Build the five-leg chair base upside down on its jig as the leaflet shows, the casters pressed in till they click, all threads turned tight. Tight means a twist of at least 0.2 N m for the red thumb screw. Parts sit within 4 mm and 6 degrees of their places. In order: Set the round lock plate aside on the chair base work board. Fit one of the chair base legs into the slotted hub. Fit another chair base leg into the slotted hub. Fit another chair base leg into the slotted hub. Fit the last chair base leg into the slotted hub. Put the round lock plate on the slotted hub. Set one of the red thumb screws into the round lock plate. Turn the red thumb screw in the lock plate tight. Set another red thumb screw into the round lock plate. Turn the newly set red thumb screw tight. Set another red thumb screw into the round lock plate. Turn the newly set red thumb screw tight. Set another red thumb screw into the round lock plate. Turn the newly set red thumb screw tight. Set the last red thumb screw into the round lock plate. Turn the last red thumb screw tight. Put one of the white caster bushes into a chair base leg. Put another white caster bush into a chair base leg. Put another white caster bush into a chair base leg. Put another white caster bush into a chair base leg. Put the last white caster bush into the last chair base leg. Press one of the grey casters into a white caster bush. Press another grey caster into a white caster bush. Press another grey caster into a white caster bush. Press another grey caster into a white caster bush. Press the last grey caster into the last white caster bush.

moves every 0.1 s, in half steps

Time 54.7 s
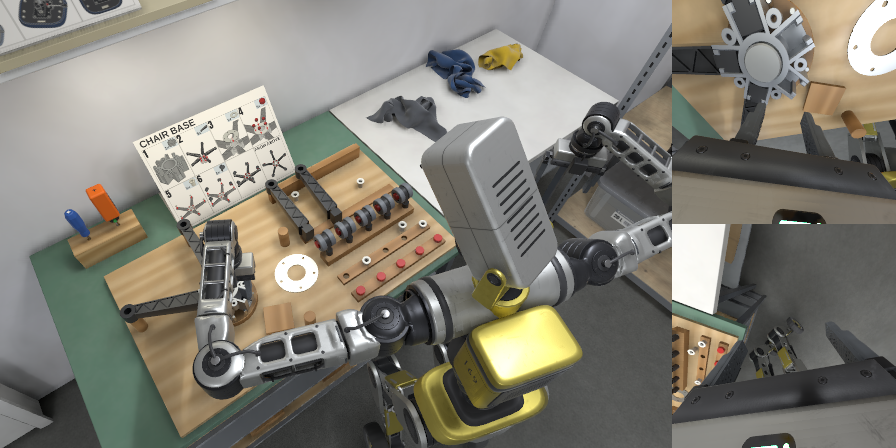C554 R645720435500600500595500470110e696692391 L440748375500599483599502512050e449695310

L564486608506482503500e482490590
Re500496498 L564492608506482503500e489486593
L564496608508482501500e495490594
L562498608508482501500e503494599
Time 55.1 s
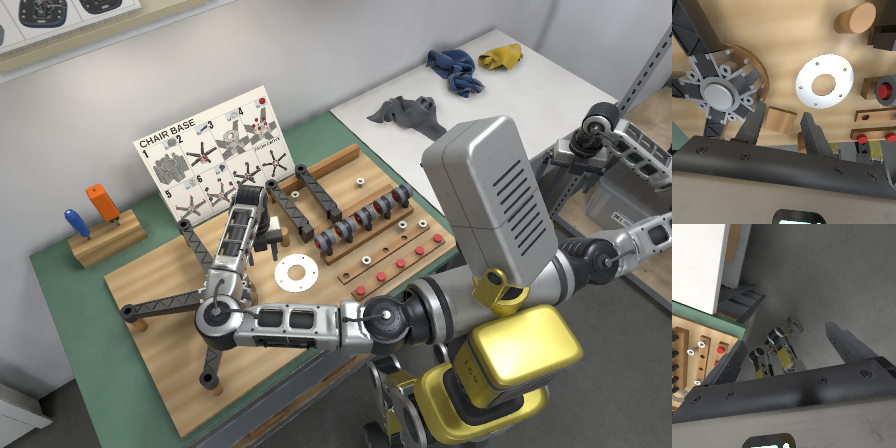C554 R645720435500600500595500470110e696692391 L454746399500599488597503526050e446693331

L562500608508482503500e510494602
L562504608508482503500e518498603
L564506608508482501500e527500602
L564508610508482501500e535498599
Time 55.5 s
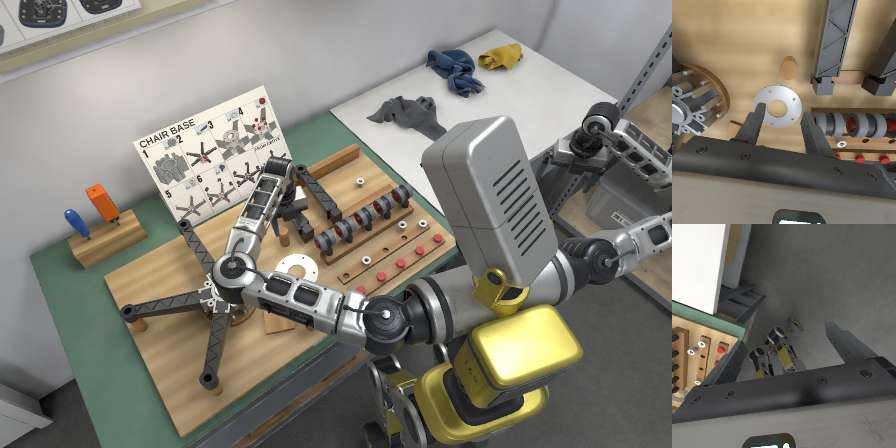C554 R645720435500600500595500470110e696692391 L468747423500600492592503539050e450692354

L562508610508482501500
L562510608508482501500
L560514606508482501500
L554518595506484501500
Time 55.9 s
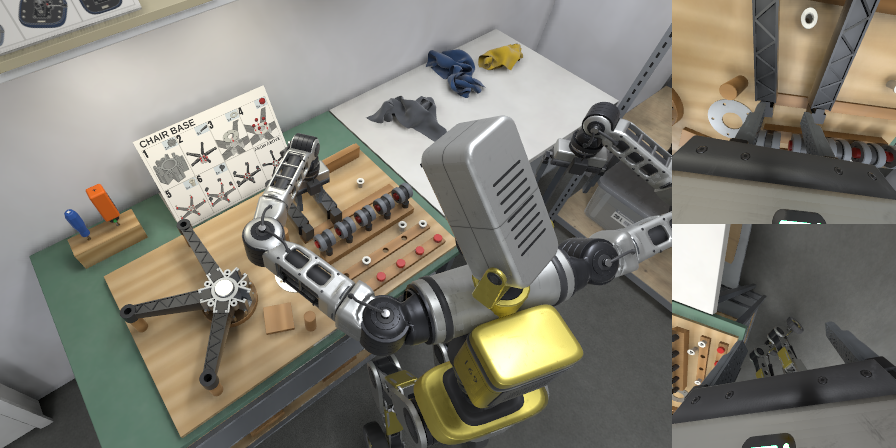C554 R645720435500600500595500470110e696692391 L481749443500600496586502550050e462693376

L545518580506488501500
L535516562506490501500
L525516547504492500500
L515516530
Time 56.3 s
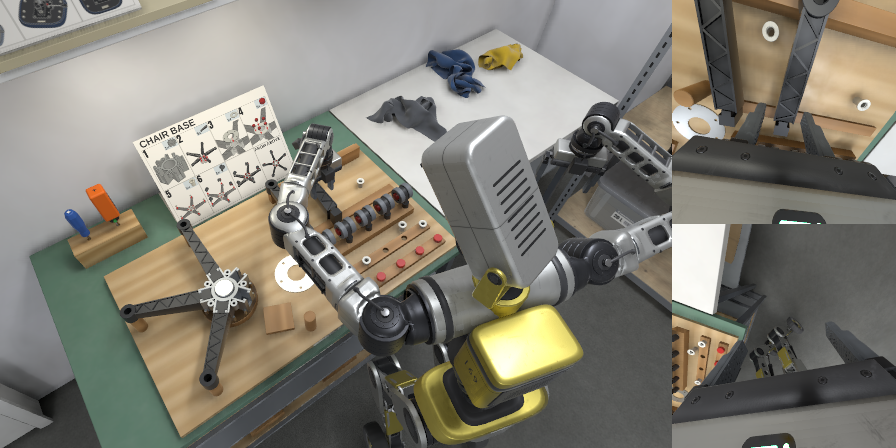C554 R645720435500600500595500470110e696692391 L490753459500600499582500558050e474696388

L508512517502498500500
L501506506
hold
hold
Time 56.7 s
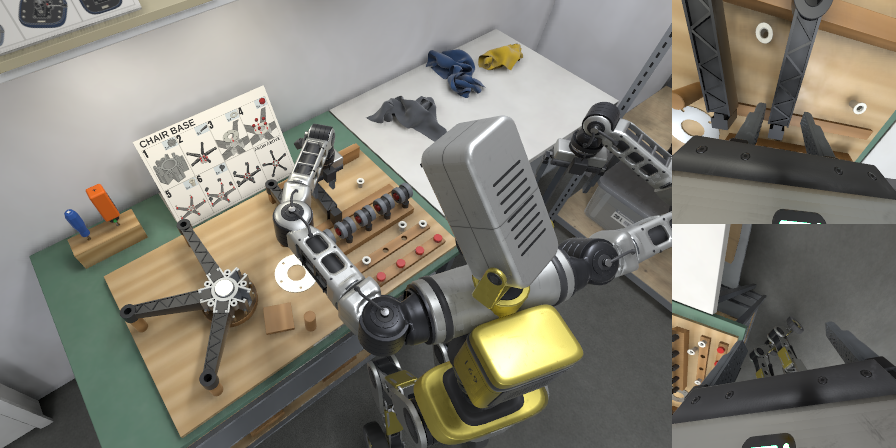C554 R645720435500600500595500470110e696692391 L490755460500600500581500558050e476697389

L500502500
hold
L500500500
L500504500
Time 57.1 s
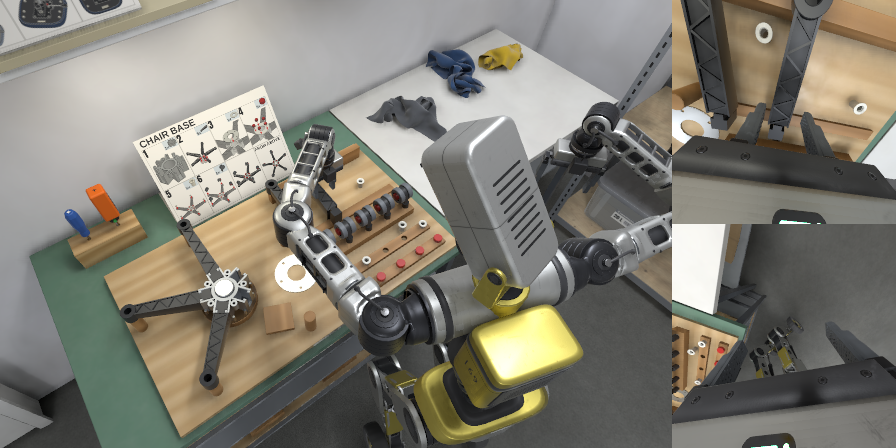C554 R645720435500600500595500470110e696692391 L490755460500600500581500558050e476697389

L500512500
L498528498
L498544498e502514502
L498548500
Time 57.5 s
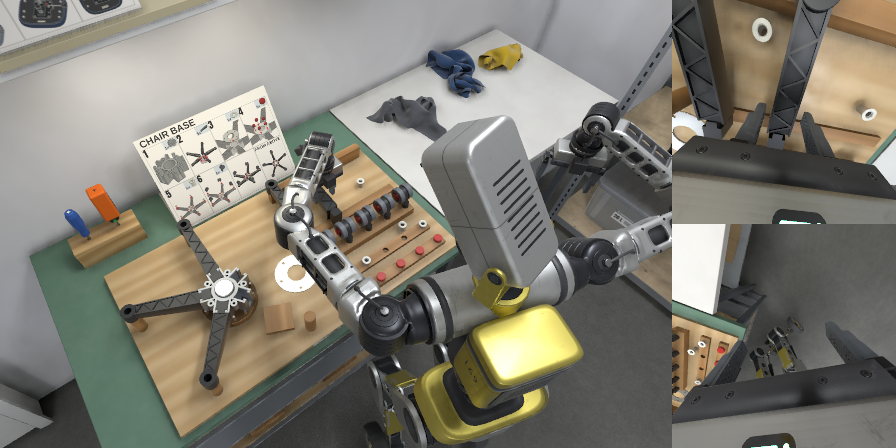C554 R645720435500600500595500470110e696692391 L490762460500600500581500558050e476699389

L500538500
L502524500
L500514500
L500506500
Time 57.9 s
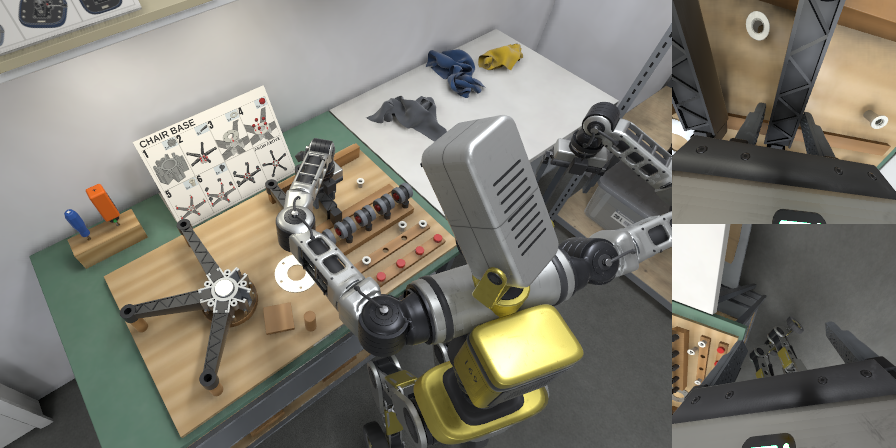C554 R645720435500600500595500470110e696692391 L490767460500600500581500558050e477702389

hold
L500500500500498500460
L500500500500498500460
L500500500500500500460
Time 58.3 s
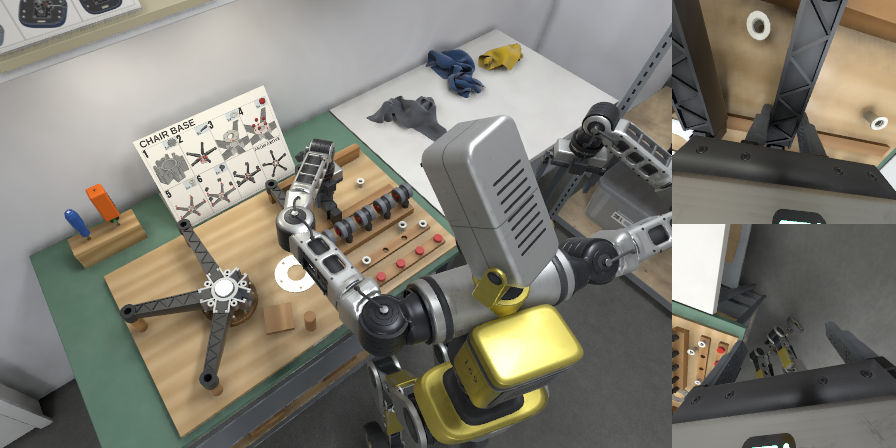C554 R645720435500600500595500470110e696692391 L490767460500600500581500559035e477702389

L500498500500500500490
L500498500500500500490
L500498500500500500490
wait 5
L500492500
L500484500
L500470500
L500456500502502500500
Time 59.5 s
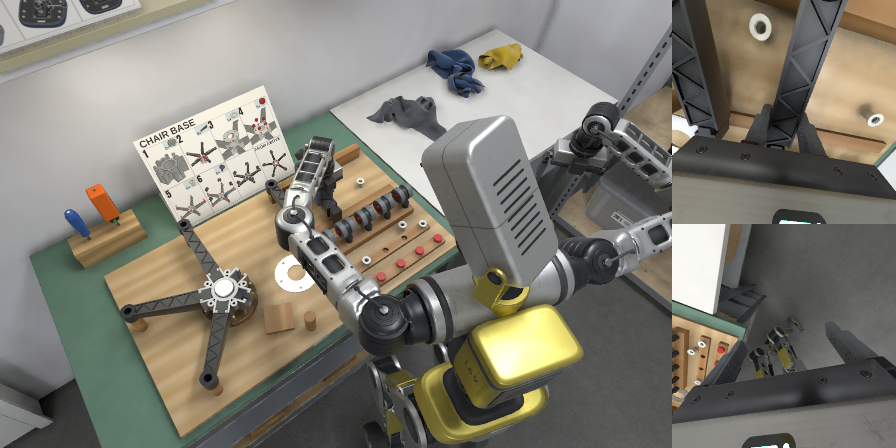C554 R645720435500600500595500470110e696692391 L490764460500600500581500559035e477701389

L498438496500504500500
L493424487500510502500
L488422468500526502500e467458472
L478426449500542500500e451462454
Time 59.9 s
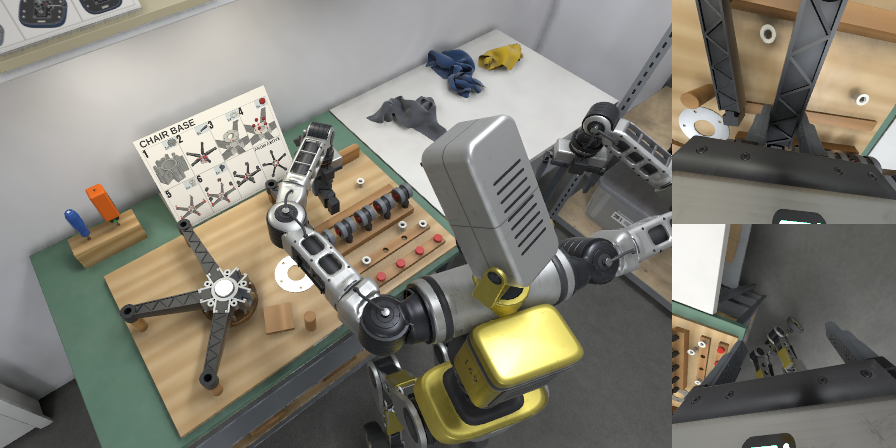C554 R645720435500600500595500470110e696692391 L489748456499600501587501550035e472693386

L470440430500556498500e441472439
L465456417498566500500e440480429
L464470413498572500500
L464480413498574500500
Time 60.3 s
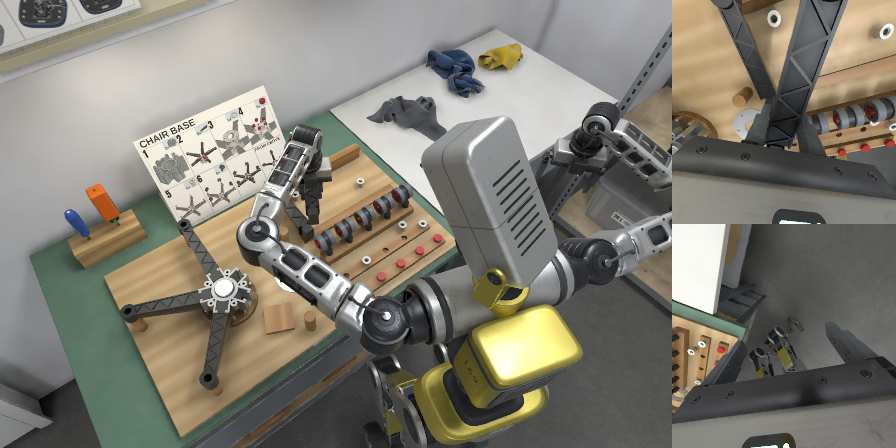C554 R645720435500600500595500470110e696692391 L481738439500600501600500504035e459689371

L464490413498572500500
L462496411498572500500
L462500411500574500500
L462502411500574500500
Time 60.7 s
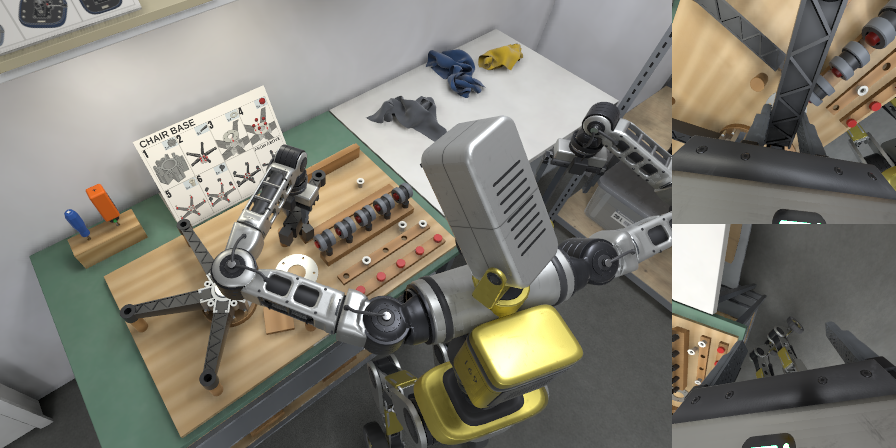C554 R645720435500600500595500470110e696692391 L473737420500600501587501450035e450690352

L464506413498572500500
L464510413498572500500
L462514413498572500500
L462516413500572500500
